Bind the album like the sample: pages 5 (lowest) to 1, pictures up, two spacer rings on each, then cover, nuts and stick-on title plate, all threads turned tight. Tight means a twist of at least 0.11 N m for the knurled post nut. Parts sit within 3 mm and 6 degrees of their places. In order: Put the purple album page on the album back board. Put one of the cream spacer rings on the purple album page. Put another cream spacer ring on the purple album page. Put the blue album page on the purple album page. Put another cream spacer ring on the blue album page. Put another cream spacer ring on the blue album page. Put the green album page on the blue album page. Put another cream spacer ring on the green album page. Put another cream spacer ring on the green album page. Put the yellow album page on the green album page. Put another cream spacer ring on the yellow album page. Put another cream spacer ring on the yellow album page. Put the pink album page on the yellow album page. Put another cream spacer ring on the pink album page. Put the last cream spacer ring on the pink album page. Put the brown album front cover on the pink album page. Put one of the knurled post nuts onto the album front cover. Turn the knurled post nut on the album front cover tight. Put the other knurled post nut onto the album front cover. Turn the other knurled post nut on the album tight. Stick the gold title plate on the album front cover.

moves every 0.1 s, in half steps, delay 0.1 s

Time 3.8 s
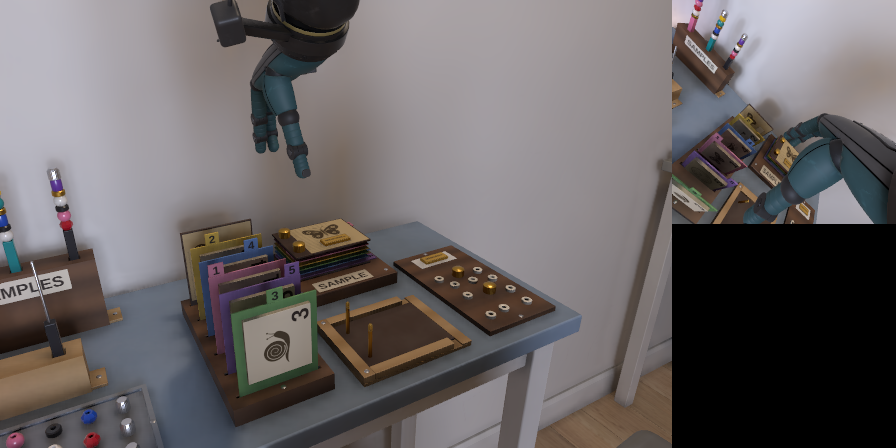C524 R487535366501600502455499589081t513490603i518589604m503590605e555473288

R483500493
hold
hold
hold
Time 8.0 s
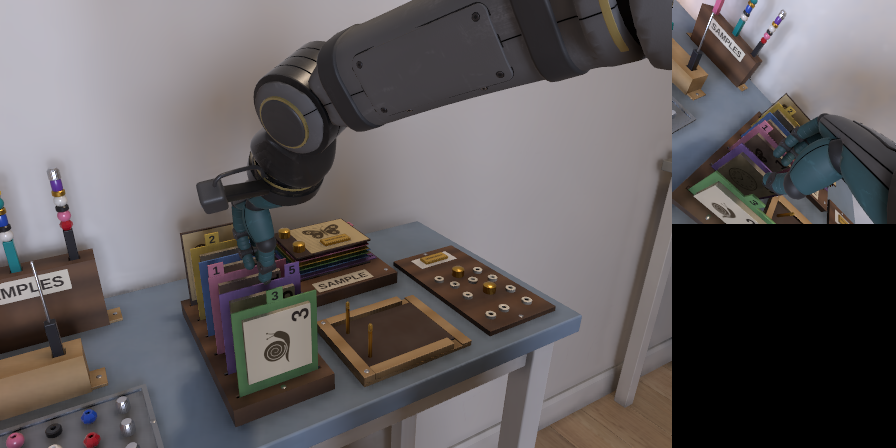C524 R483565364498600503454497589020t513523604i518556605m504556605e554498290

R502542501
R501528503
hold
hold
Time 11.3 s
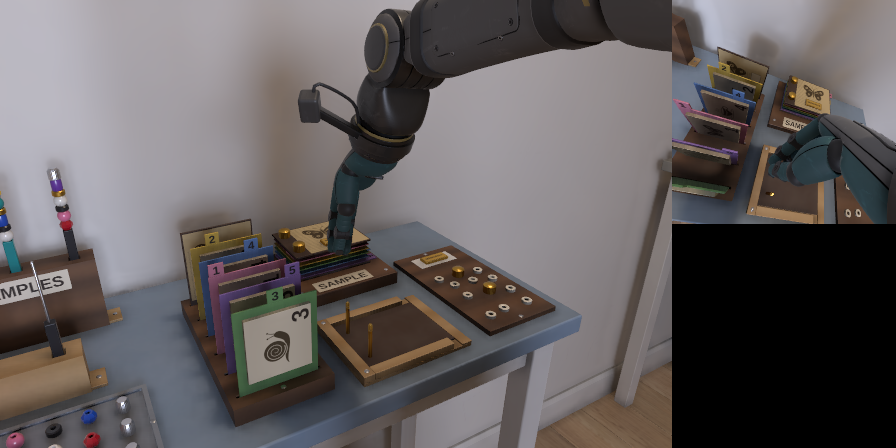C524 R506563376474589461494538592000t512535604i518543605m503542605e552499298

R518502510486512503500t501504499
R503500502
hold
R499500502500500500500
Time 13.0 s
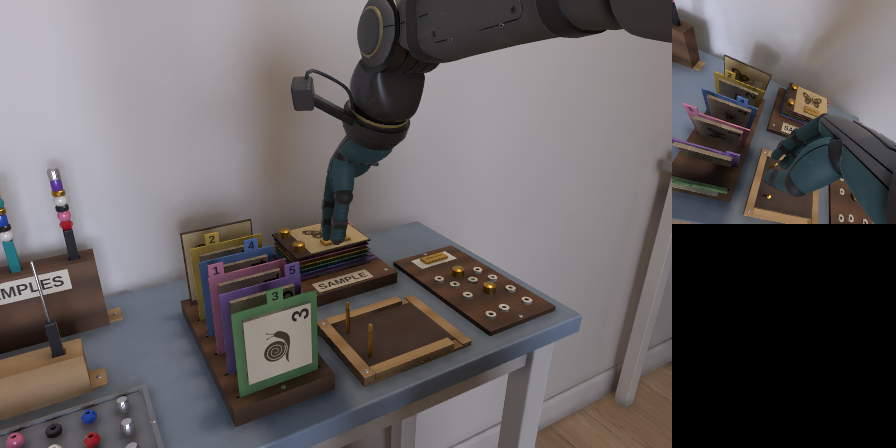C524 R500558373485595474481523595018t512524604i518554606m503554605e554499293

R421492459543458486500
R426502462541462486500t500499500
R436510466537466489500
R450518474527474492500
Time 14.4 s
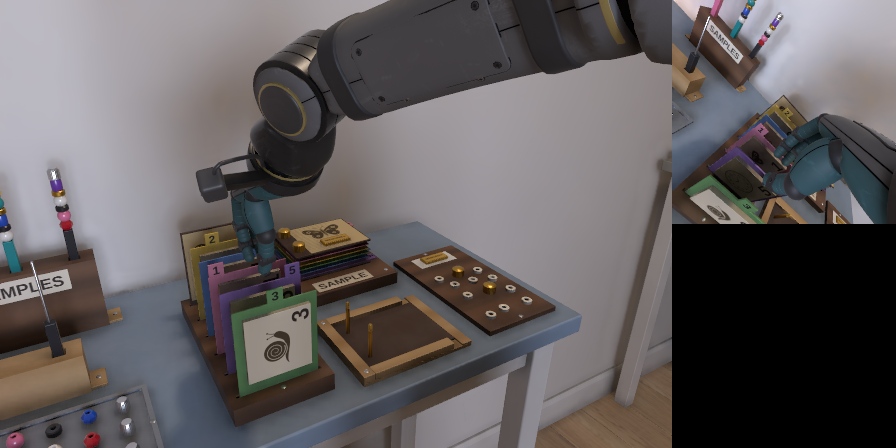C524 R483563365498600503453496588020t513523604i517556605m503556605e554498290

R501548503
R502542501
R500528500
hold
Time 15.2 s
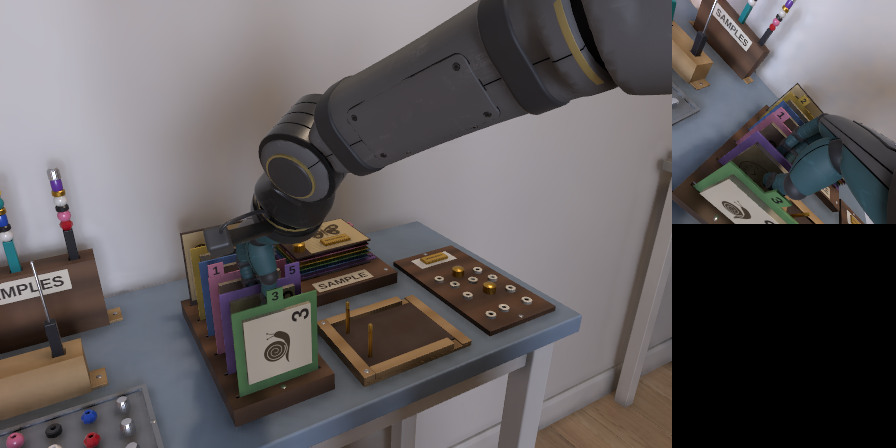C524 R483572365498600503453496588019t513524604i517555605m503555605e552499292

Rt500504500i500495500m500495500
Rt500504500i500495500m500495500
Rt500504500i500495500m500495500
Rt500504500i500495500m500495500
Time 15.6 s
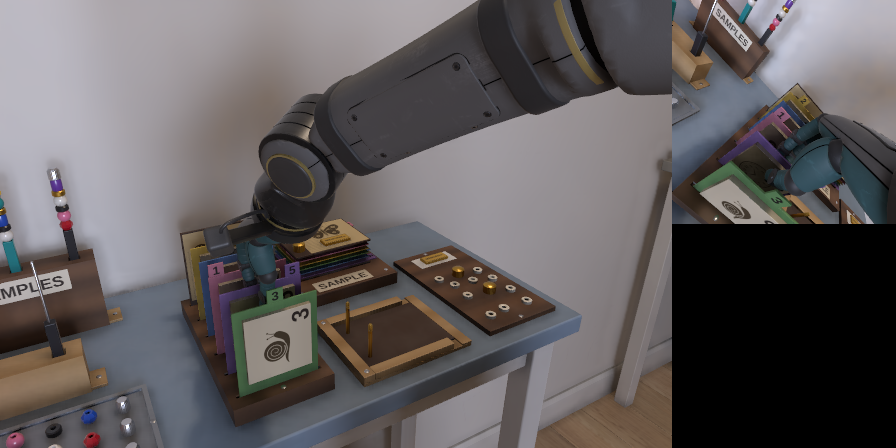C524 R483572365498600503453496588008t513529604i517549605m503549605e552499292

Rt500504500i500494500m500495500
Rt500501499i500498499m500500499
Rt500506498i500496498m501499499
Rt501510496i500494496m501498498
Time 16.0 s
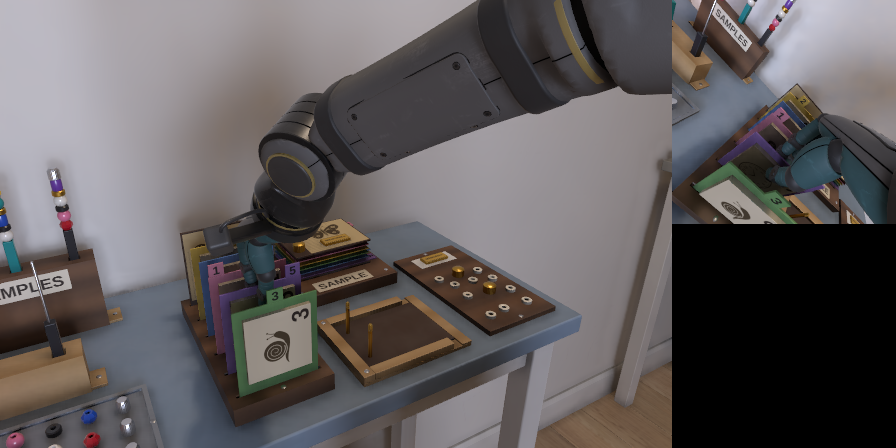C524 R483572365498600503453496588005t513529605i518546606m503547605e552499292

Rt501511497i500493497
Rm500496498
hold
Ri499492497
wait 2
R502480501
R505460503
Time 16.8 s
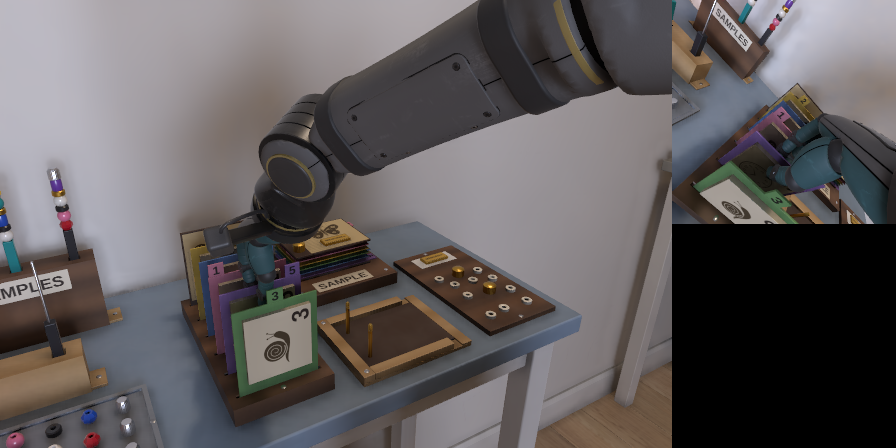C524 R483572365498600503453496588003t513531604i518546605m503547605e552499291

R519442511
R537440520
R553456529494504501500
R563476532489510502500
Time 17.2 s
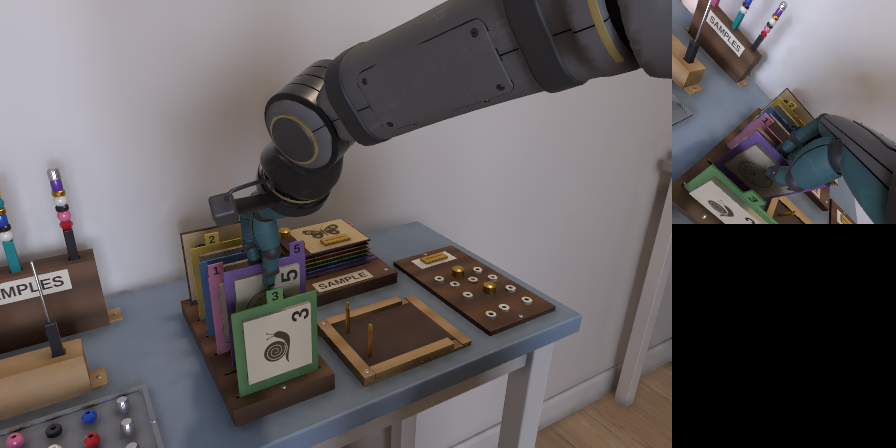C524 R486564367498600504453496588003t513531604i518546605m503547605e556498289

R561494534477522506500
R558502532464534510500
R552506530454544515500
R549510528450548517500
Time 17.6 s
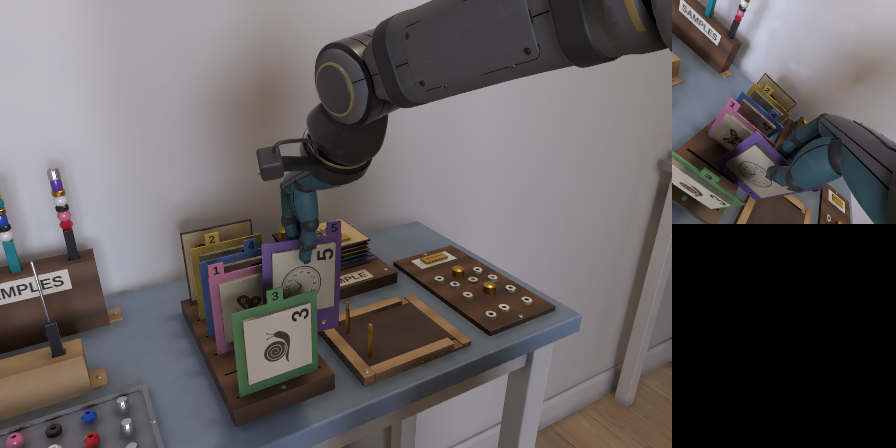C524 R496562371494599490465507593003t513531604i518546605m503547605e555498291

R548512530450548517500
R549514531448548516500
R550516529448548516500
R553516529448548516500
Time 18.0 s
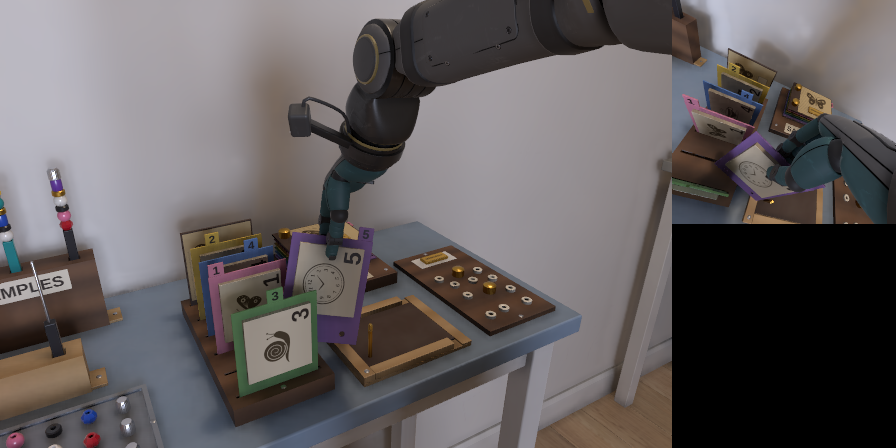C524 R503564375478591466490533594003t513531604i518546605m503547605e551499298

R553518529448548516500
R553520529448548516500
R553524529448550516500
R553526526451548515500
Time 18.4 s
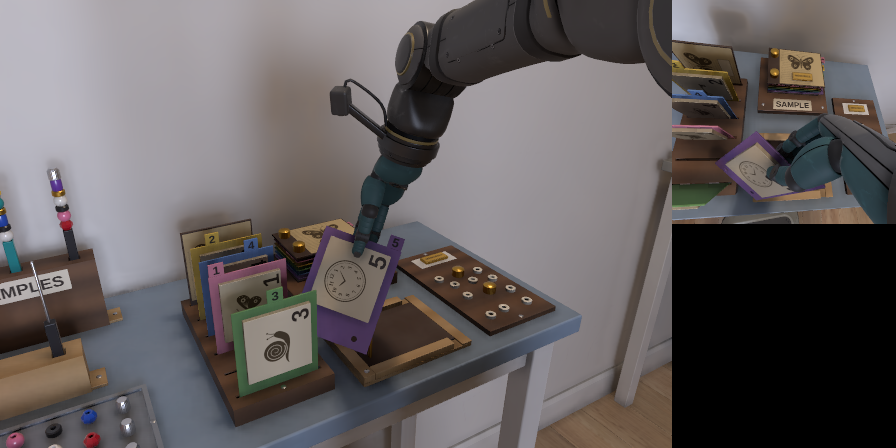C524 R511567379459576449510559580003t513531604i518546605m503547605e548502308

R553526526451548515500
R552526523450548517500
R550528522448548516500
R549530521448548516500t502510496m500497499
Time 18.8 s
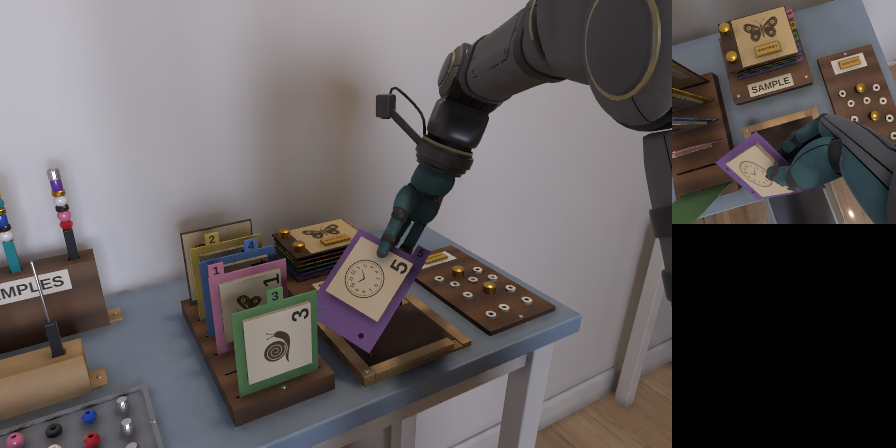C524 R519570383438555445523581555003t513531604i518546605m503547605e548507318

R547530520449548514500
R547532520454544515500
R543530519463536511500
R537528517474524509500
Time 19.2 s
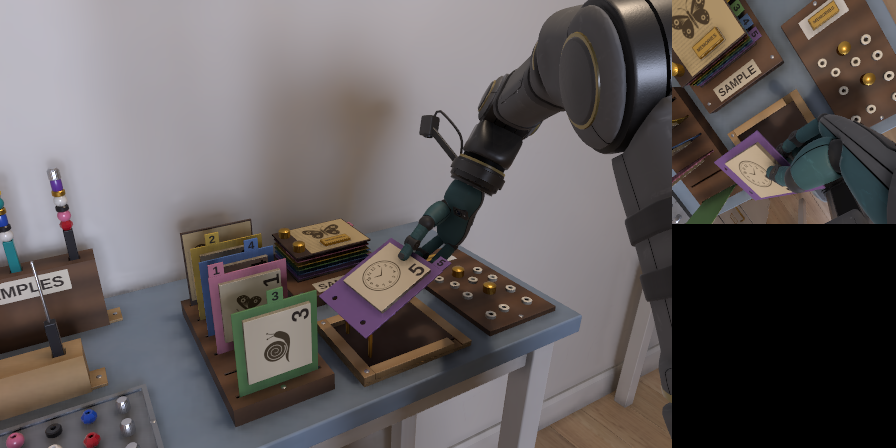C524 R526575387420534451526594523003t514531604i518546605m503547605e550513327

R524520511
hold
hold
hold
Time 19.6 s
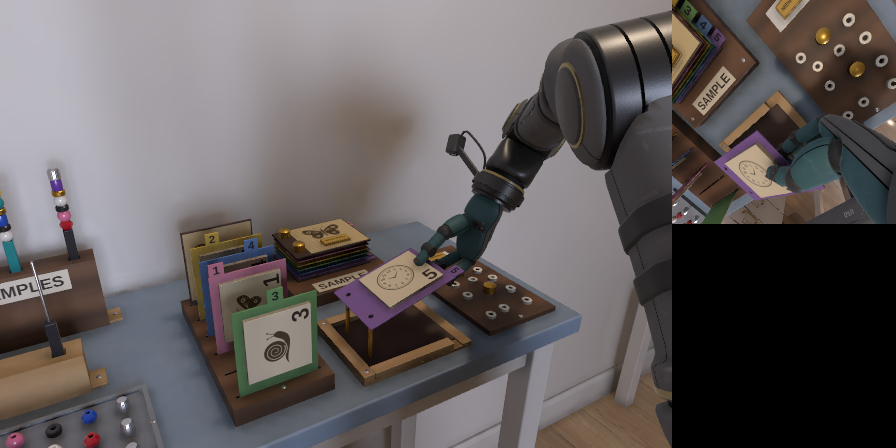C524 R530578389415528455524596513003t514531604i518546605m503547605e552515330

hold
hold
hold
R498498499
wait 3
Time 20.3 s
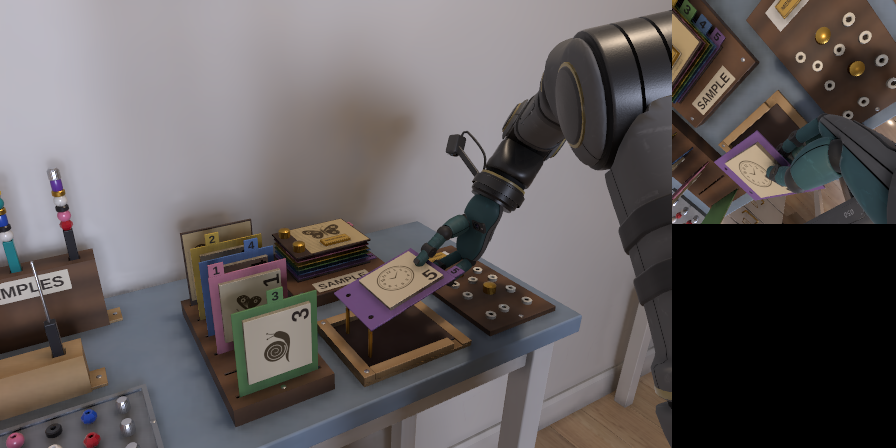C524 R530578389415528455525596513003t514531604i518546605m503547605e552515330

hold
R500506500499500502500
R500512500
R500516500498498503500
R499518502499498502500
R499520502
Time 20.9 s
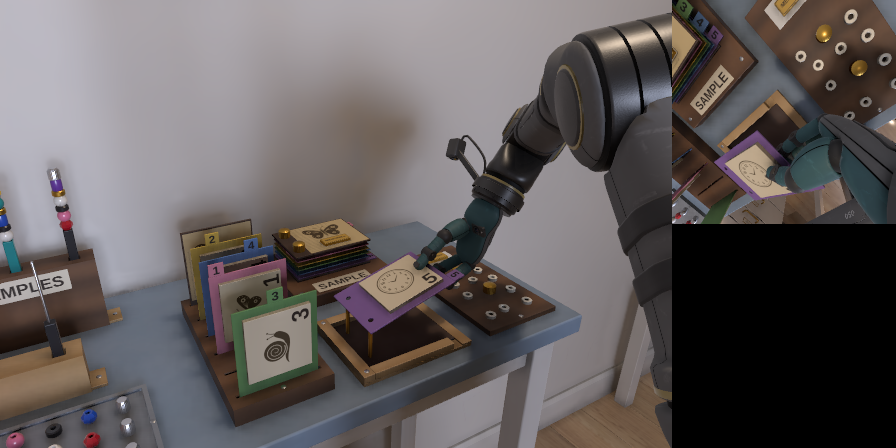C524 R530579388415527455523596513003t514531604i518546605m503547605e552516331

R499524502
R500532500
R500538500
R500542500
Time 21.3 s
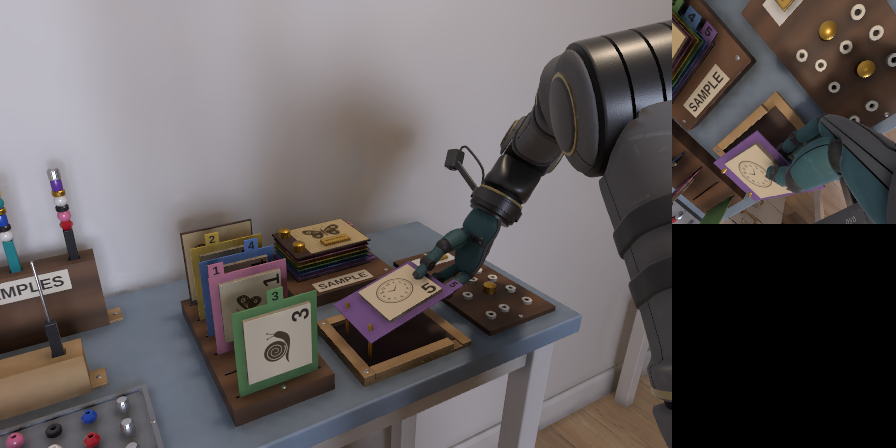C524 R530584389415526454523596513003t514531604i518546605m503547605e552518333

R500540500
R500530500
hold
hold
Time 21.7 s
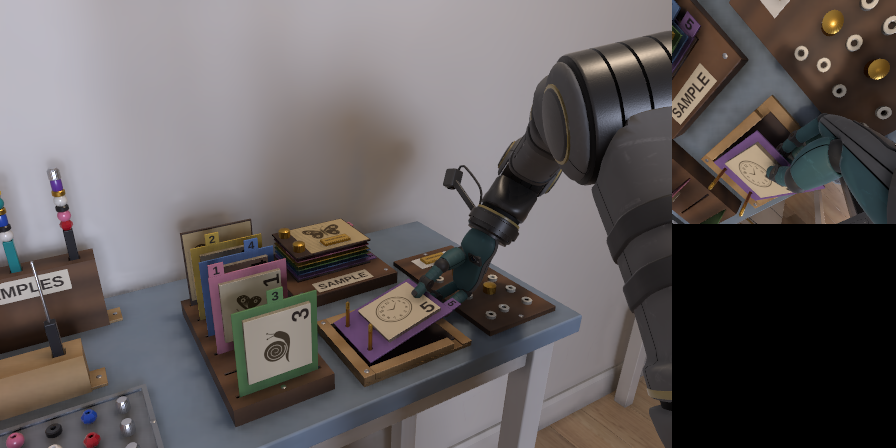C524 R530590389415526454523596513003t514531604i518546605m503547605e551519334

hold
hold
Rt501505499i499496499m500498500
Rt500499500i500499500m500499500
Ri500501500m500501500
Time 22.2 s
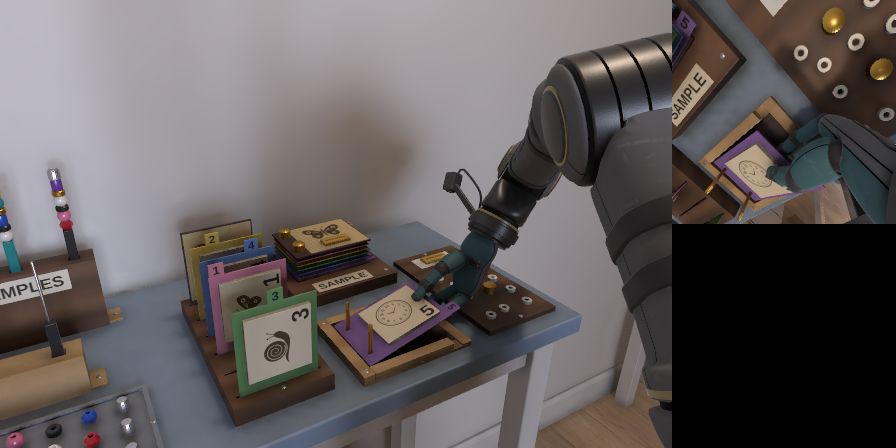C524 R530590389415526454523596513004t514530604i518546606m503547605e551519334

Rt500499500i500502500m500502500
Rt500499500i500503500m500503500
Rt500498500i500503500m500503500
Rm500503500
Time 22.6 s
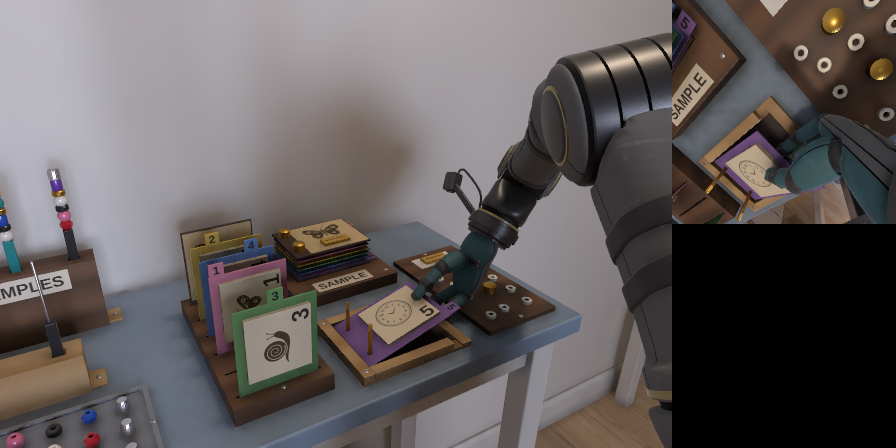C524 R530590389415526454523596513008t513529604i518549606m503549605e551519334

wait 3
Rm500502500
hold
R505500503503500495500
R514500507507500486500m500502500
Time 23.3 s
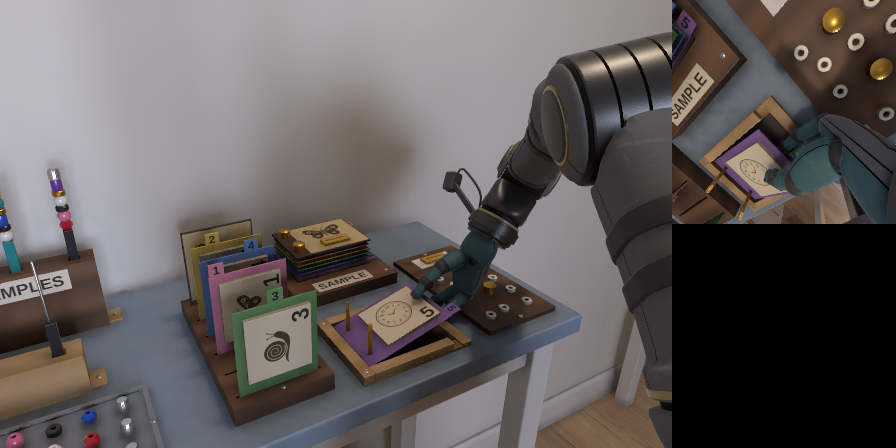C524 R530590389415527454524596513011t513527604i518551606m503551605e551519334

R523498513512500475500
R528498516517500468500
R530496516519500465500
R529498515519500465500m500499500
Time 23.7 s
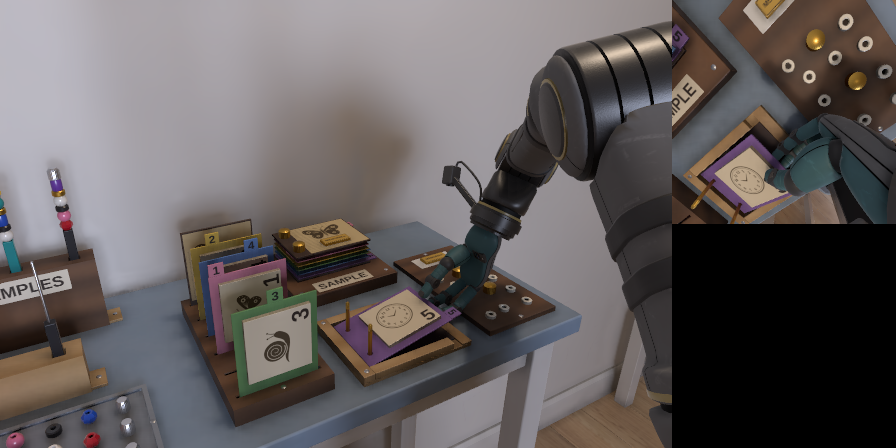C524 R534591391421544457539590521012t513527604i518551606m503552605e549517332

R527494513516498472500
R527490511512496482500i500502500m500501500
R524484507513484492500t500499500m500501500
R521484505519470496500
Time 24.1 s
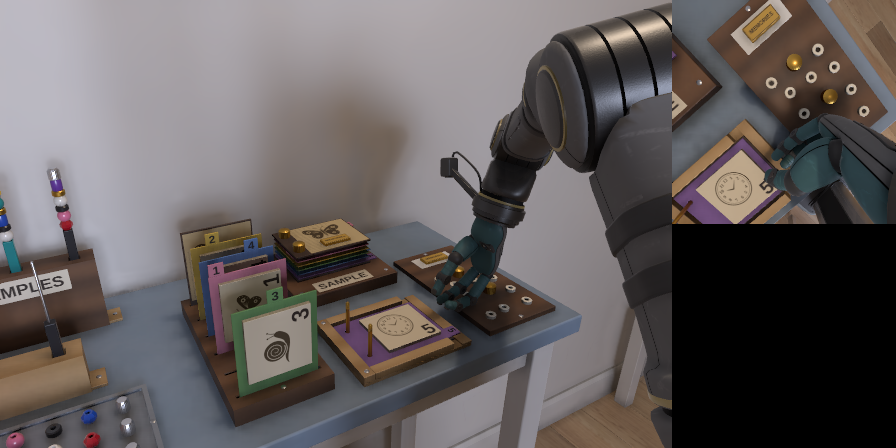C524 R539590393428557460549582529013t513527604i518552606m503553605e548515329

R513484502527456499500
R509486501533446501500
R507486500535442502500
R506486499536440500500
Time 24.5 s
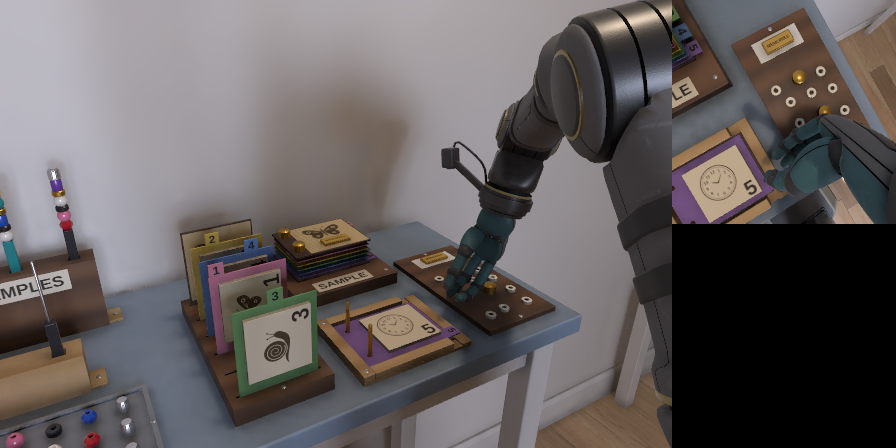C524 R541587393441565452537575555014t513526604i518553606m503553605e550512326

R506486499536440500500
R507486497534440499500
R507486497532446500500
R507488497526456498500
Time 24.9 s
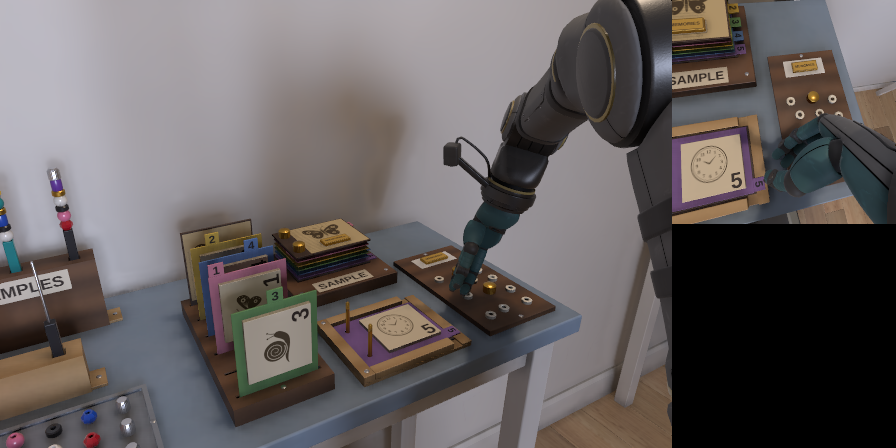C524 R543586392458575449514561578014t513526604i518553606m503553605e552509322

R504490498517470500500
hold
hold
R499500502502500501500
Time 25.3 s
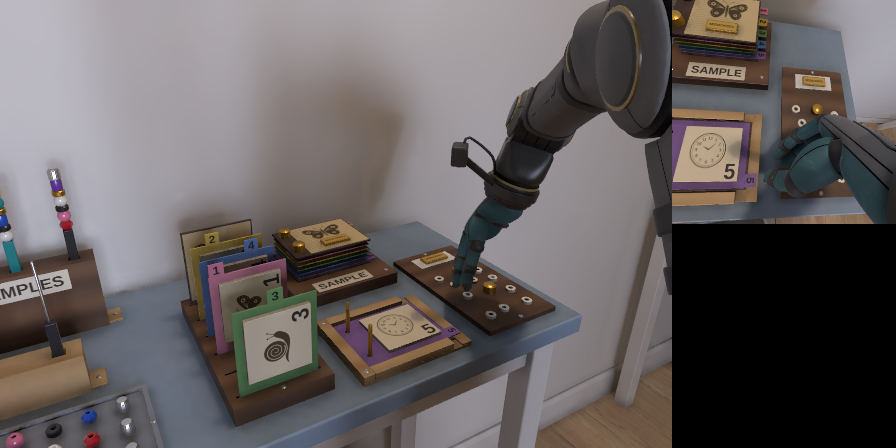C524 R544585392465579449504555583014t513526604i518553606m503553605e552508320

hold
hold
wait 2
Rt499496501i499505501m500497498
Rt499485502i498517502m501488488
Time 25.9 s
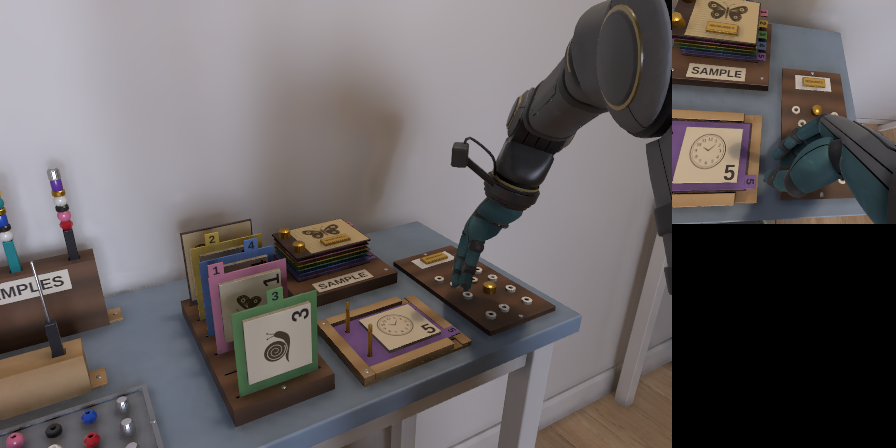C524 R544585392464579450504555584014t513526604i518553606m503553605e553508320

Rt500473501i497529500m501485474
Rt500470498i496530497m501488465
Rt501476497m501495473
Rm501499487
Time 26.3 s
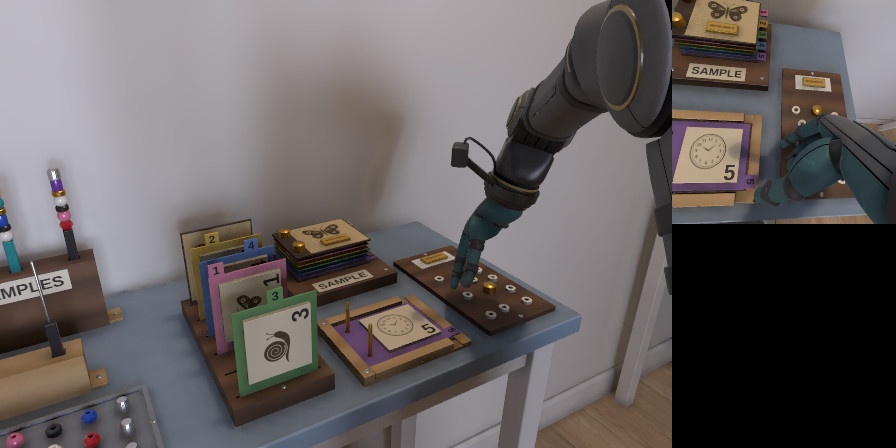C524 R544585392464579450504555584049t513499605i514584606m504536573e553508320

Ri499503499m501499495
Rm500501496
R500500500500498500500t499506501i499498501
R503500499506490499500t500510499i500492501m500501498
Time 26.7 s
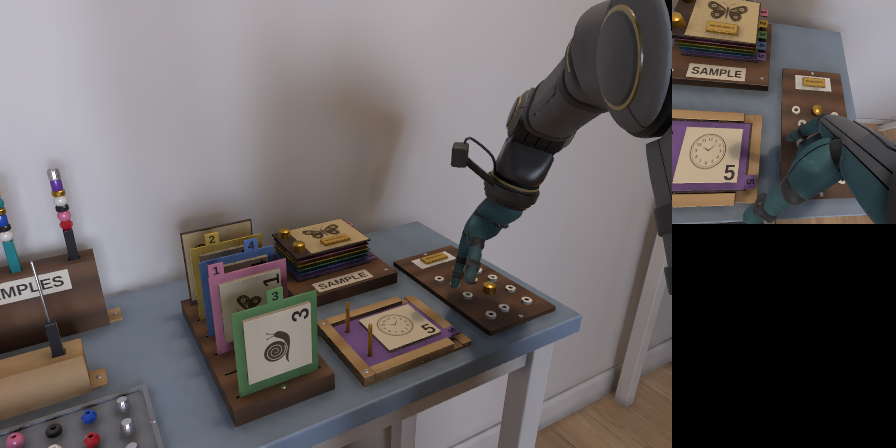C524 R544585392464579450504555584060t513490603i513589604m505536563e553508320

R503502499513478499500t500513494i500489496
R506502499522464500500t500513488i500488491
R506504499529452500500t500511488i500489487
R508506498533446501500t500511492i500490491
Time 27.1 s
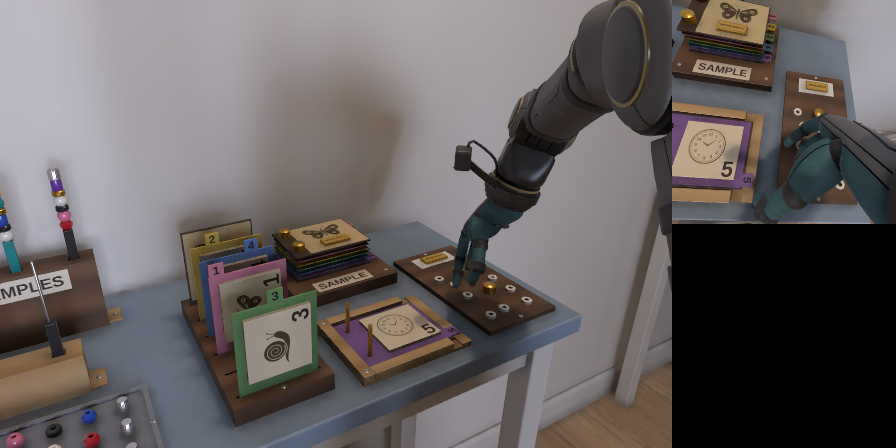C524 R544585392471583452493548587036t513506596i513574599m505537562e554507319

R511508498534442499500t501511496i501490495
R514510497534442499500t501509498i501490498
R515510496534442499500t500504499i501494499
R518512495536442500500i501495500
